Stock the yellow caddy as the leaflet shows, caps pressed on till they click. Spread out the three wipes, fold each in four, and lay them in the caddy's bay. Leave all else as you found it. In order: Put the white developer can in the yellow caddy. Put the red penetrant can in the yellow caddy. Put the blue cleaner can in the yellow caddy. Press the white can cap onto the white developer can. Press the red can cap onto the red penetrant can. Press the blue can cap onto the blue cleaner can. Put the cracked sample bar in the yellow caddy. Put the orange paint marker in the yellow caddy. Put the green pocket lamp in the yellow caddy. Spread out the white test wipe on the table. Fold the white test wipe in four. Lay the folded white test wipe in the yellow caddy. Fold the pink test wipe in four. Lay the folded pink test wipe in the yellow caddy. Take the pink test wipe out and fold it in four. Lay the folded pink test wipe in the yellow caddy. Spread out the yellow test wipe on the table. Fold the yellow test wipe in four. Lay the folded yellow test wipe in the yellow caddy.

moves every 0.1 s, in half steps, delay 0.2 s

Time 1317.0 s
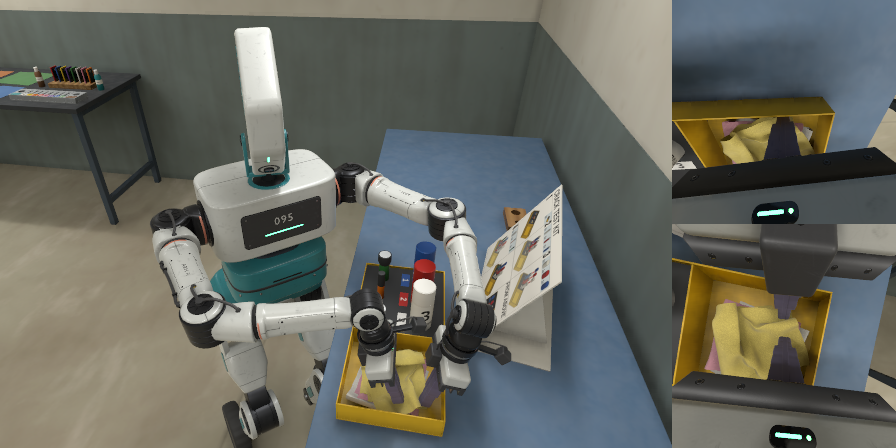C535 R532719401527596496487500401000e439659403 L546722401476597501493500400000e564653475

hold
hold
R497502501
R495500501
R489500503
R488500505501500503500
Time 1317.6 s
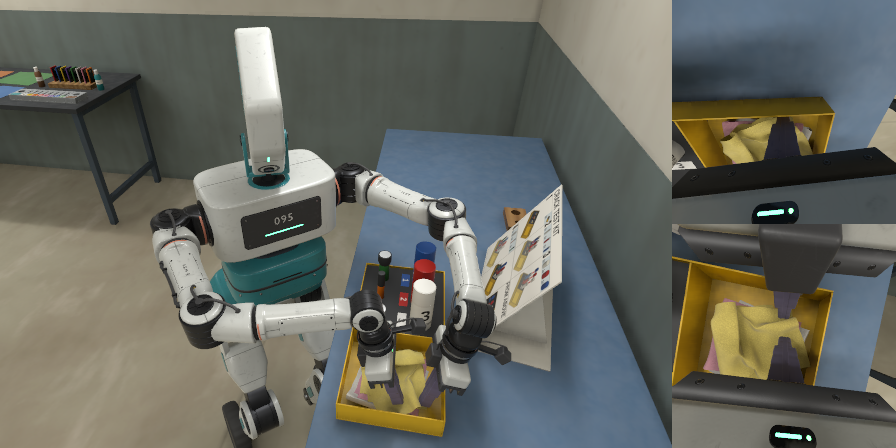C535 R532719401527596496487500401000e438660403 L546722401476597502493500400000e564653475

R487502506
R487500506501500503500
R486500504 L500504500
R488500505
R488502505501500503500
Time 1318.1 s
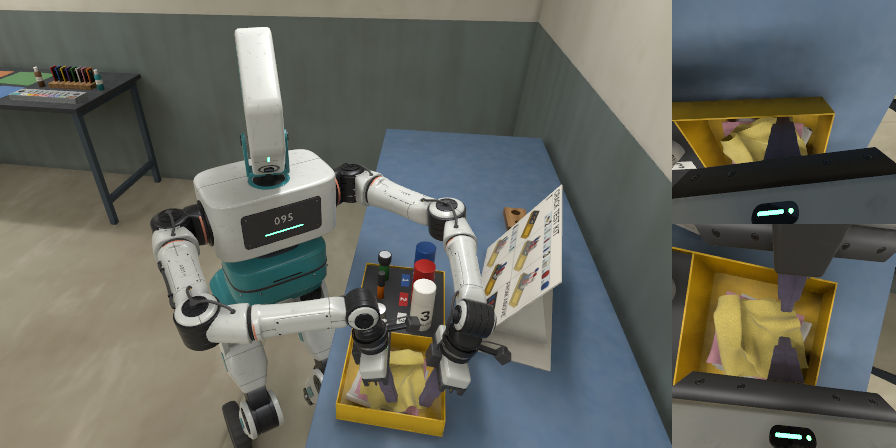C535 R528719403526597497486500401000e436659402 L546722401476597502493500400000e564653475

R488502505
R491500504
R494500503
hold
hold
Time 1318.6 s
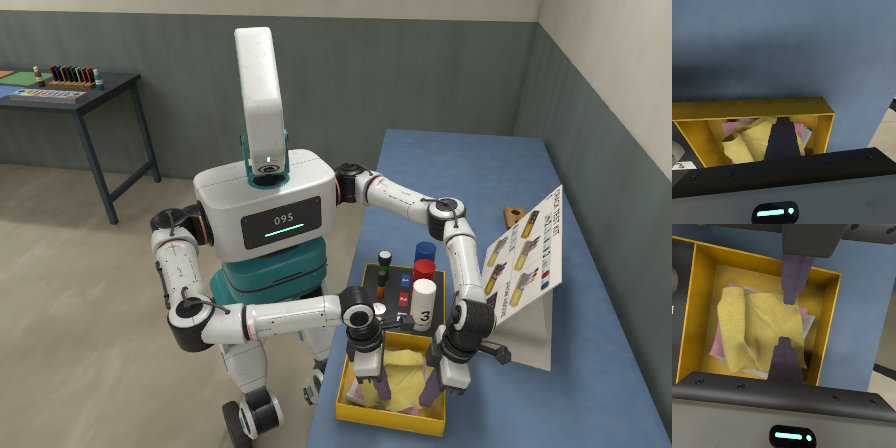C535 R525719404525597497486500401000e434659401 L546722401476597501493500400000e564653475

hold
R499500502
R500500504
R499500509
R500500512
R498500511
